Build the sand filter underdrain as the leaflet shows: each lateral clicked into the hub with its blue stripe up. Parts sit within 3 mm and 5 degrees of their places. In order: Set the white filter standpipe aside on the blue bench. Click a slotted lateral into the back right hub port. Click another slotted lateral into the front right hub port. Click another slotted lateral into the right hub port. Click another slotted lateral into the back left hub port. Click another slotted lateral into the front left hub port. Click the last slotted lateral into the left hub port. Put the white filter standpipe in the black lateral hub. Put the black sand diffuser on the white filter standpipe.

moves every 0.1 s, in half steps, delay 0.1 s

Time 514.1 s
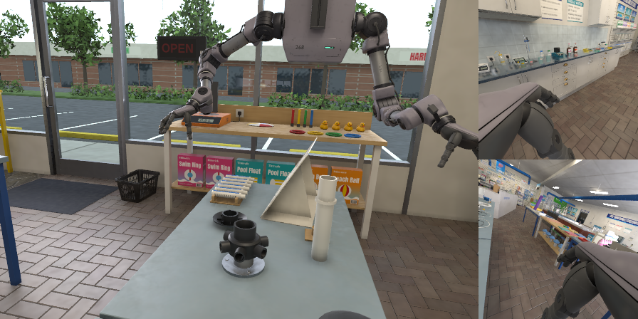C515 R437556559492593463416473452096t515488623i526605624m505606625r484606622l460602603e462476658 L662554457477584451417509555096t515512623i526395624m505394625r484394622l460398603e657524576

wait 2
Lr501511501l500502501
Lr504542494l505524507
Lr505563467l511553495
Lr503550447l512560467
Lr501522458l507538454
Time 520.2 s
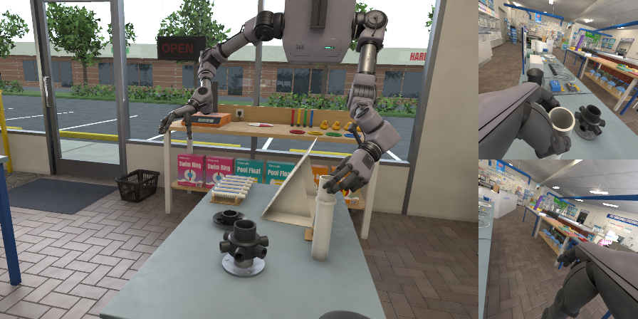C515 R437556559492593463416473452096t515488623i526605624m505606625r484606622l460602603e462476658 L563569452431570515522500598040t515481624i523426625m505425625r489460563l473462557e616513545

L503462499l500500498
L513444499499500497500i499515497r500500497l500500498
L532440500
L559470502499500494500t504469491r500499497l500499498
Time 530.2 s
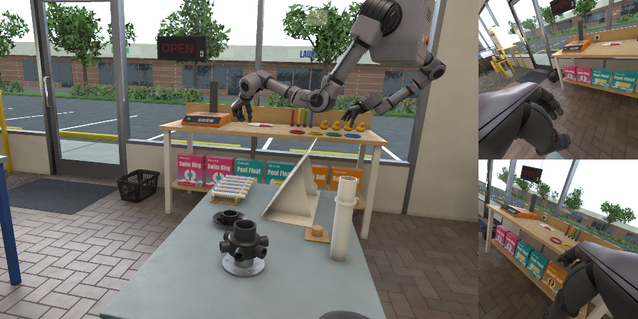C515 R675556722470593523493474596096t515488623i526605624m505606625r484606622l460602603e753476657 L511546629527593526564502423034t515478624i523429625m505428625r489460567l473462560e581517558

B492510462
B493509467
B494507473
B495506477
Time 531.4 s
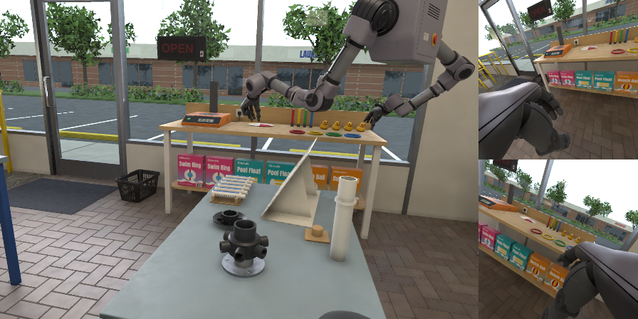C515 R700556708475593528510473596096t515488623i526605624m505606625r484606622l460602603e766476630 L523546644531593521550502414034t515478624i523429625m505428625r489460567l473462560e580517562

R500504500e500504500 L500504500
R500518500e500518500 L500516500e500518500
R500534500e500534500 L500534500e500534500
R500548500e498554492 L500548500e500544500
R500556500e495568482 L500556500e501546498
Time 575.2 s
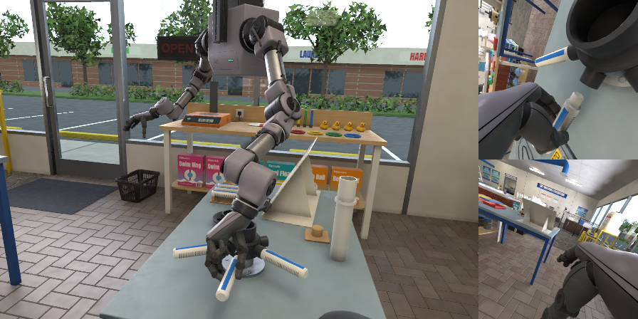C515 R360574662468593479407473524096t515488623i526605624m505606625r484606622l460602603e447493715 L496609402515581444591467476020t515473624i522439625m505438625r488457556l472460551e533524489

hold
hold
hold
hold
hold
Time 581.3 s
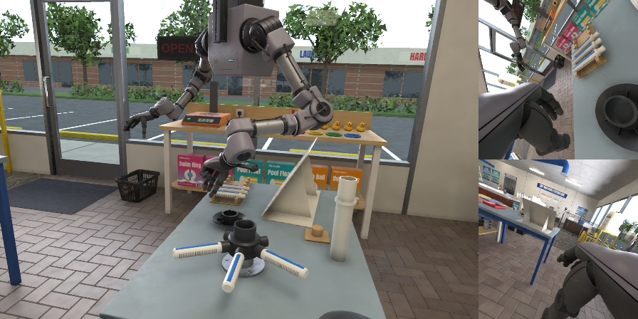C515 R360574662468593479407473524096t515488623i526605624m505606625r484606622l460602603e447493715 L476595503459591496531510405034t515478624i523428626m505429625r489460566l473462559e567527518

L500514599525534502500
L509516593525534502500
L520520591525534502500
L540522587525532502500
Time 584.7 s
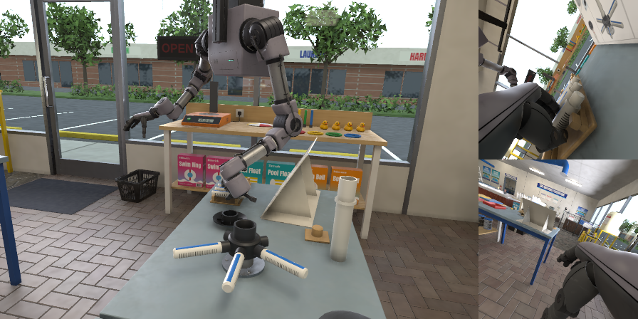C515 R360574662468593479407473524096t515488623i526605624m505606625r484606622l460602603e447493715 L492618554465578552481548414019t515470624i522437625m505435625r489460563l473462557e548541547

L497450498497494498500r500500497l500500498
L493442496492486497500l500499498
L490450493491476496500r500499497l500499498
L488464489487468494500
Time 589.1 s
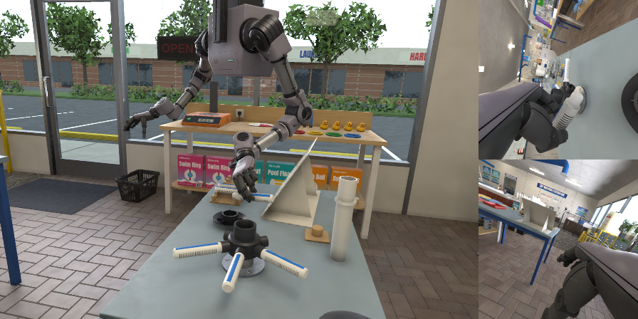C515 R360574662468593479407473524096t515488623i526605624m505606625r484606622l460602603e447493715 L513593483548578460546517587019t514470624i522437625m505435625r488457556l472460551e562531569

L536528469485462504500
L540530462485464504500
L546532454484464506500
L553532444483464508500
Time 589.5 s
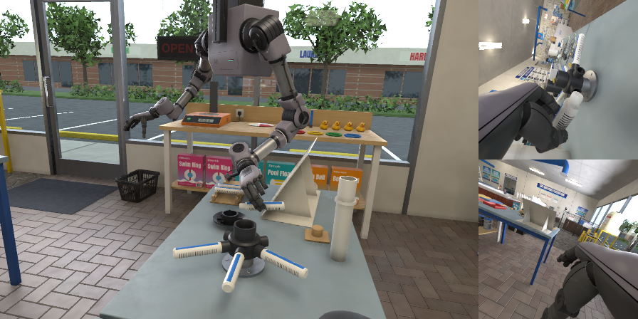C515 R360574662468593479407473524096t515488623i526605624m505606625r484606622l460602603e447493715 L520599477556575465520528594019t514470624i522437625m505435625r488457556l472460551e558535561

L559530434482464509500
L563528429482466509500
L562526426480468508500
L557522430481470507500
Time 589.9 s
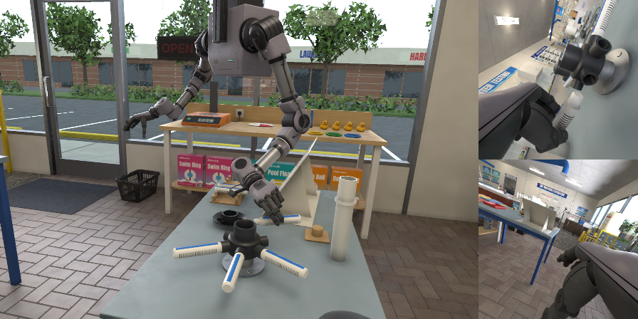C515 R360574662468593479407474524096t515488623i526605624m505606625r484606622l460602603e447493715 L533605464559575470494541591019t514470624i522437625m505435625r488457556l472460551e556538547

L540522440485476504500t504471489i499515495
L521522459491486503500
L506516480496494502500
hold
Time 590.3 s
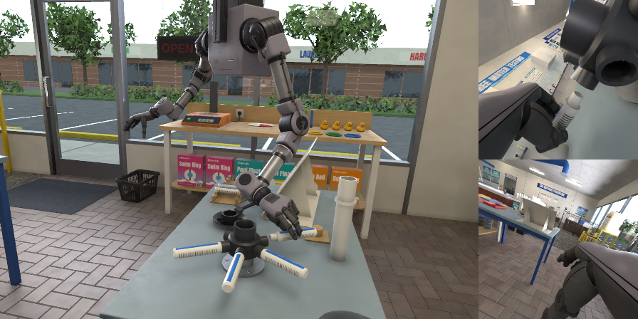C515 R360574662468593479407473524096t515488623i526605624m505606625r484606622l460602603e447493715 L541610452561574472478550583019t514471624i522437625m505435625r488457556l472460551e551539536

L500500500500500500500
hold
hold
hold
hold
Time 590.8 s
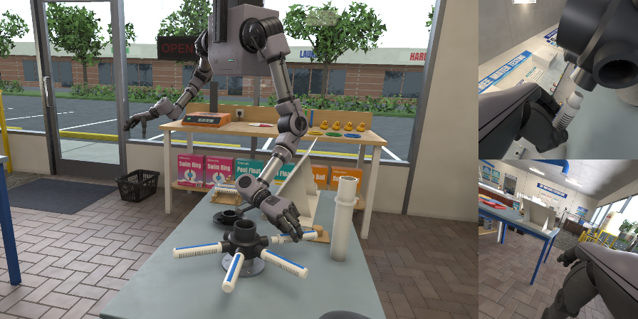C515 R360574662468593479407473524096t515488623i526605624m505606625r484606622l460602603e447493715 L542611451561574472477551583019t514471624i522437625m505435625r488457556l472460551e550540535

hold
L497500501496498499500
L493502500489498498500
L491502499487498498500
L491502499485498497500
L494500498488498497500
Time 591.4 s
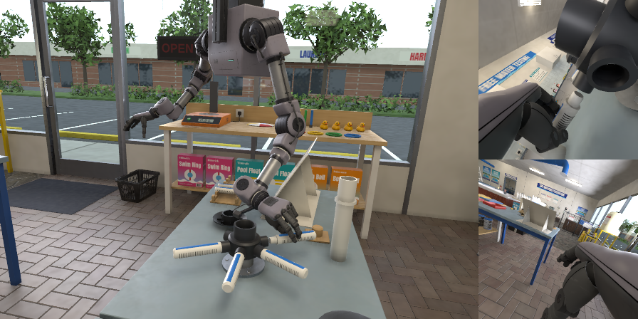C515 R360574662468593479407473524096t515488623i526605624m505606625r484606622l460602603e447493715 L540611451562572468477556580019t514471624i522437625m505435625r488457556l472460551e548541535

L491500499489498498500
L488500497
L485500494
L483500493
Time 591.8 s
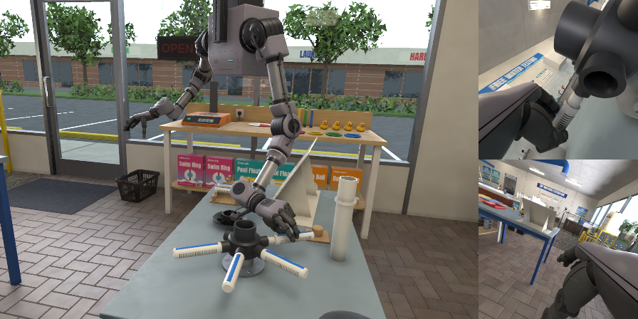C515 R360574662468593479407473524096t515488623i526605624m505606625r484606622l460602603e447493715 L539611451564568464476562575019t514471624i522437625m505435625r488457556l472460551e543542534

L482500495
L480500494
L480500494
L480500494
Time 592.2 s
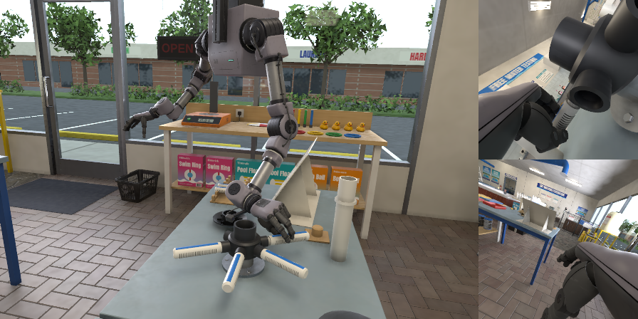C515 R360574662468593479407473524096t515488623i526605624m505606625r484606622l460602603e447493715 L535611449564568464476562575019t514471624i522437625m505435625r488457556l472460551e540542533

L482500495
L476500493t505471488
L471498493
L471498493
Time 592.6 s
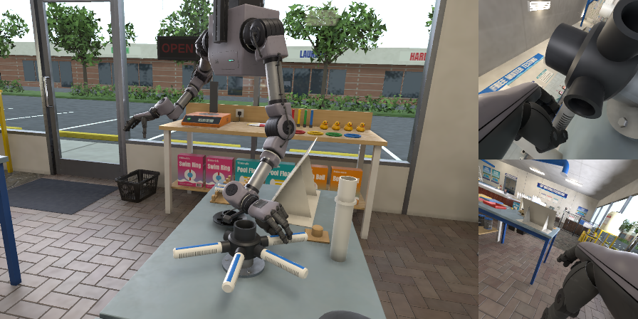C515 R361574662469593479407474524096t515488623i526605624m505606625r484606622l460602603e447493715 L533611449565568465476562575019t514470624i522437625m505435625r488457556l472460551e538543532

L476498493
L485498497
L494498501
L502498504
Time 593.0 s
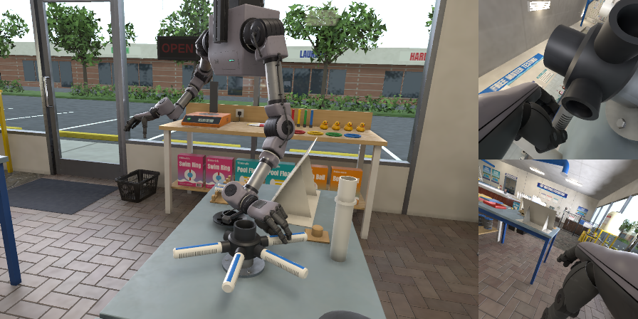C515 R361574662469593479407474524096t515488623i526605624m505606625r484606622l460602603e447493715 L533611448565567465476562575019t513470624i522437625m505435625r488457556l472460551e537543532

L508498503t504471488i499516494
L508500503
hold
hold
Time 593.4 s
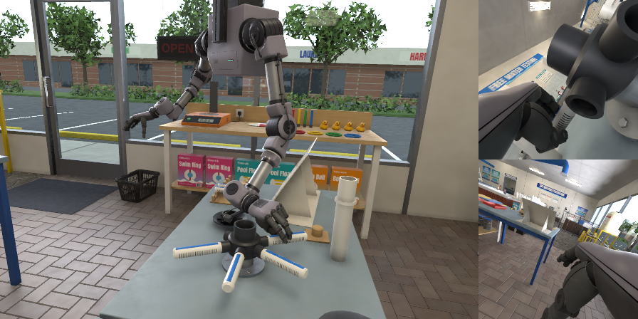C515 R360574662468593479407473524096t515488623i526605624m505606625r484606622l460602603e447493715 L533611449563568464477562575019t514470624i522437625m505435625r488457556l472460551e539542532

L502500501t503477492i499512496m500511496
L500500500t501492498i500504499m500504499
Lt500501500i500499500m500499500
hold
Li500499500m500499500
Lt500500499
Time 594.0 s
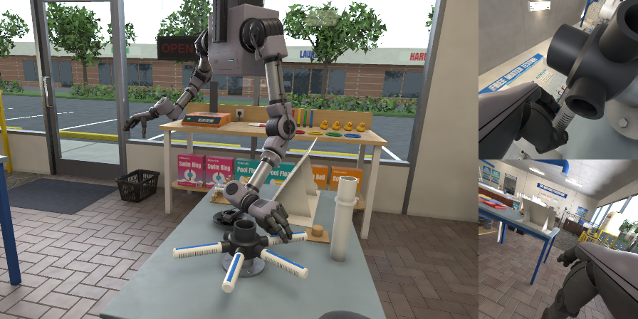C515 R360574662468593479407473524096t515488623i526605624m505606625r484606622l460602603e447493715 L534611449564568464476562575023t514473624i522435626m505433625r488457556l472460551e539542532

Lt500502500i500497500m500497500
L500500500t500506500i501492500m500493500r500501503l500501502
Lt501506501i501493500r500502506l500501504
Lt501503501i500496500m500498500r500503507l500501504
L496496502m500501500r500501506l500501505
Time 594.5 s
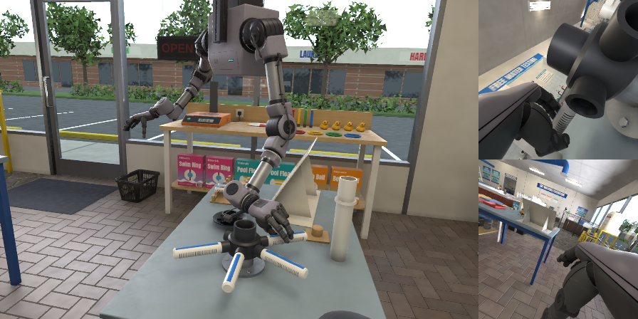C515 R360574662468593479407473524096t515488623i526605624m505606625r484606622l460602603e447493715 L534611449564568464476562575036t514478624i523428626m505427625r488459560l473461554e539542532

L487488508i500501500m500502500r500500504l500501504
L478476514l500501504
L469466518r500500502
L470454523503502499500
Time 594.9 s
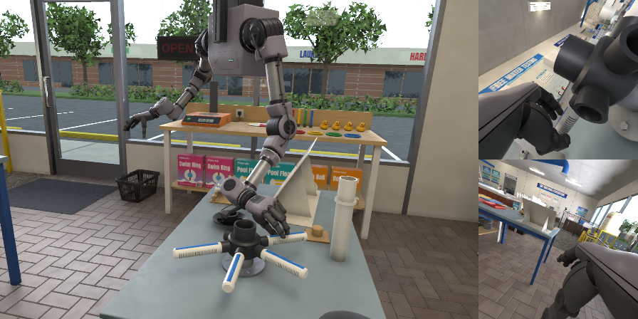C515 R360574662468593479407473524096t515488623i526605624m505606625r484606622l460602603e447493715 L530607451564568464476562575034t515478625i523429626m505429625r489460565l473462559e540543534

L476442532511506498500
L488436540519510496500
L500438543528512495500
L506440545531516494500
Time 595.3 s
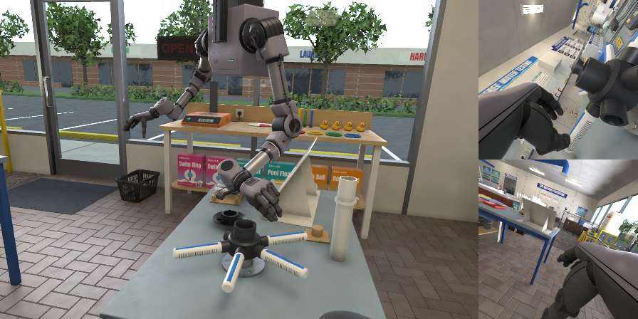C515 R360574662468593479407473524096t515488623i526605624m505606625r484606622l460602603e447493715 L526595458563571468481554582034t515478625i523429626m505429625r489460566l473462559e546542541

L510440543532516495500
L511440544532516495500
L510444543532516495500
L510446546532516495500
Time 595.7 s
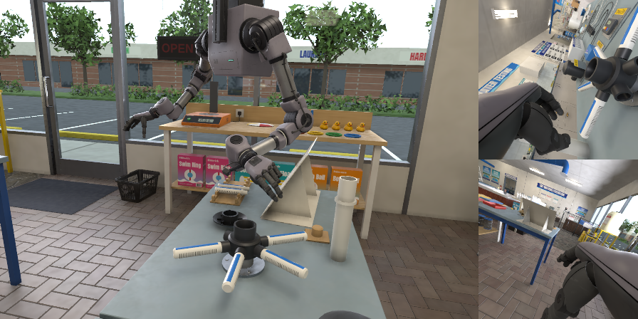C515 R360574662468593479407474524096t515488623i526605624m505606625r484606622l460602603e447493715 L528583467562575477493534594034t515478625i523429626m505429625r489460566l473462559e558537548

L510444546532516495500
L511446541531516494500
L510450538529514496500
L510456536527512496500
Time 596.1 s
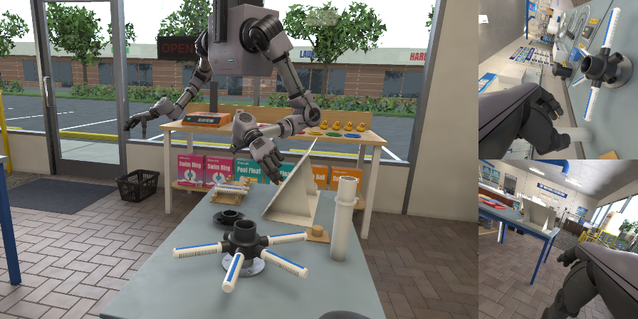C515 R360574662468593479407474524096t515488623i526605624m505606625r484606622l460602603e447493715 L530572477562577487505512599034t515478625i523429626m505429625r489460566l473462559e567532553

L507466529521510497500
L504478519514506497500
hold
hold
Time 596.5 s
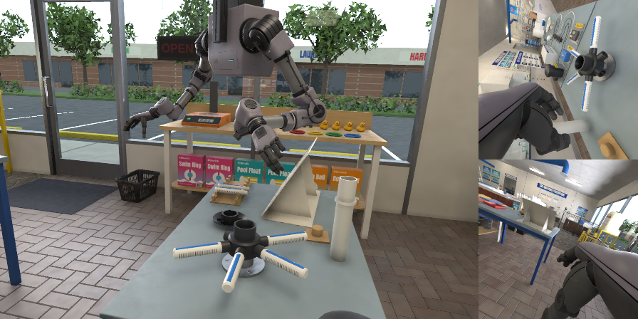C515 R360574662468593479407473524096t515488623i526605624m505606625r484606622l460602603e447493715 L531566482563578494511499599034t515478625i523429626m505429625r489460566l473462559e572528554

L500500500
hold
B500498501
B502492506
B507483515
B512472524
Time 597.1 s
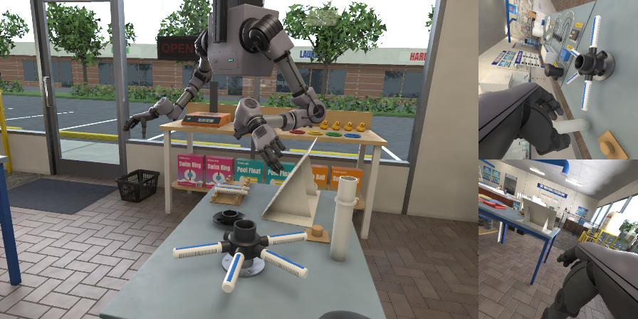C515 R359574662469593479406474523096t515488623i526605624m505606625r484606622l460602603e445493716 L531566483563577494511499599034t515478625i523429626m505429625r489460566l473462559e571529555

B516462532
B519453540
B522446546
B525442551
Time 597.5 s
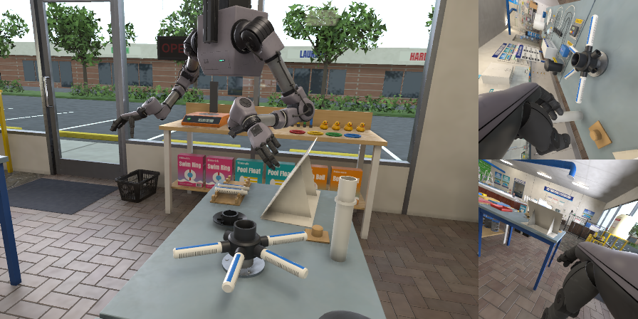C515 R341574658470593476405473515096t515488623i526605624m505606625r484606622l460602603e422493719 L528566495563577500502499600034t515478625i523429626m505429625r489460566l473462559e561528570

B527439553
B529435557
B528436555
B527437555
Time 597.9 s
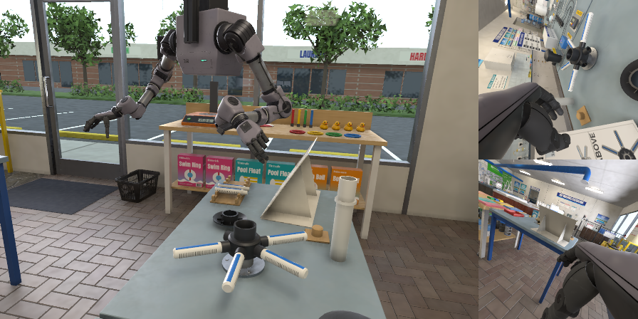C515 R310574648474593472404473501096t515488623i526605624m505606625r484606622l460602603e381494721 L519566515562578509487499599034t515478625i523429626m505429625r489460566l473462559e541528594

B525441551
B524445548
B520453541
B517460535
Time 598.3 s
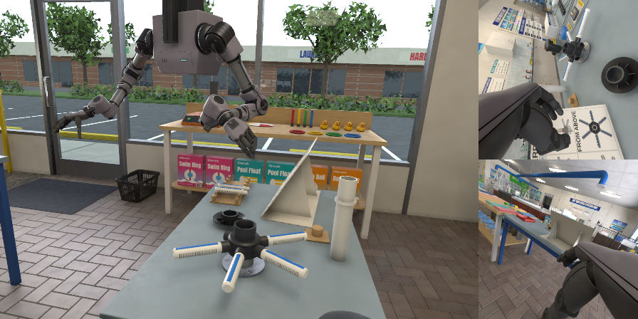C515 R281574634479593469405473486096t515488623i526605624m505606625r484606622l460602603e341493716 L508566533560578518472499596034t515478625i523429626m505429625r489460566l473462559e518528615

B512469527
B508479518
B504490509
hold
